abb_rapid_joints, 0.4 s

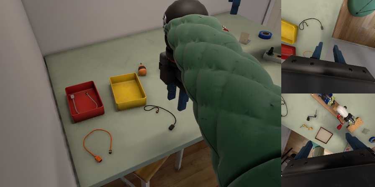R joints -9 126 23 114 127 -85 33, 603 -430 289, 0 0 -100, 0 -100 0, 110. L joints 114 24 -100 99 -69 86 -66, 733 -40 170, 0 0 -100, -67 74 0, 36. Torso joints 553. Camera 710 375 555, 21 -72 -66, -97 -25 -3
T_ROB_R: MoveAbsJ [-9.2,126.0,23.2,113.9,126.6,-85.0,32.8], vmax, fine, tool0;
T_ROB_R: g_MoveTo 110.0;
T_ROB_L: MoveAbsJ [113.6,24.0,-100.3,98.9,-69.1,86.4,-65.7], vmax, fine, tool0;
T_ROB_L: g_MoveTo 35.8;
Set_torso [553.2];

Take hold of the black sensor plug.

T_ROB_R: MoveAbsJ [-9.2,126.1,23.3,113.9,126.7,-85.0,32.8], vmax, fine, tool0;
T_ROB_L: MoveAbsJ [110.9,19.2,-104.2,97.2,-71.4,80.6,-47.5], vmax, fine, tool0;
Set_torso [552.0];
